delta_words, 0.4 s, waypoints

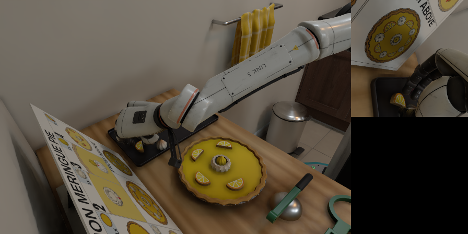R -145 482 524, -10 85 51, -98 -18 9, 25, tips 20 43 176, 30 90 178, 6 90 177, -18 87 173, -39 90 155. Camera 1370, -3 60 80, 100 6 0

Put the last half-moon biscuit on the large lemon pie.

R right 1 up 38 near 8 tipaway 12 ccw 7 tipleft 2 open 4t502497501i500503500m500503501r500507500l500506500
